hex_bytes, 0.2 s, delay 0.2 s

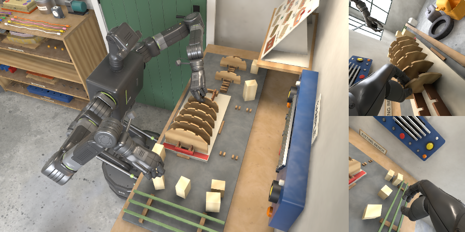R -137 830 463, 3 100 -1, 93 -3 -37, 16, tips 15 32 124, 24 62 125, 7 62 125, -10 40 66, -21 39 60. L 62 955 914, 38 90 -19, 35 5 93, 1, tips 15 -38 124, 24 -53 126, 6 -55 125, -10 -42 56, -22 -42 51. Base. Camera 1071, -6 76 65, 100 8 0

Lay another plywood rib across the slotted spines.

800800800800800800D798008008008008008008008008008008008008008008007FA8007F7800800800FD57EC8AB8388167958197FF7B98208078057FA800800800800800800
